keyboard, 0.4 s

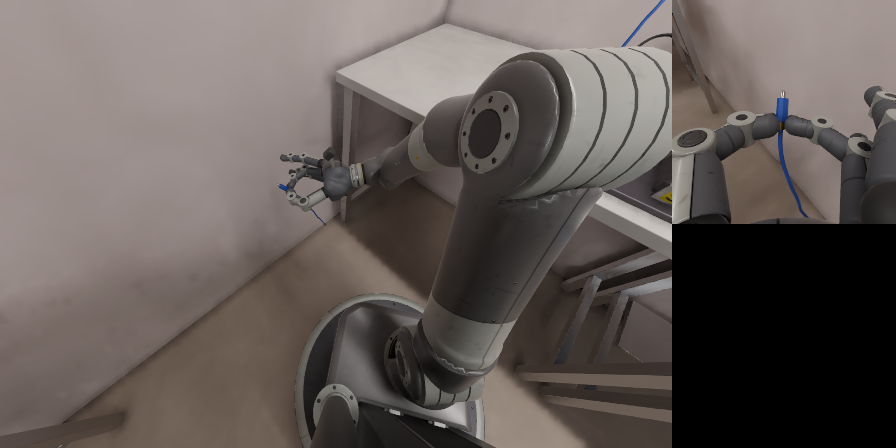R -129 462 413, -97 22 -4, -4 1 100, 4, tips 0 -17 159, 30 94 177, 0 11 161, -30 94 176. Base. Head 13 57. Camera 1144, 0 84 54, 100 0 0

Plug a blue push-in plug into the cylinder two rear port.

> d1 r83 w13 e1 x4 thumb 0 -2 1 middle 0 3 3 ring 0 0 1
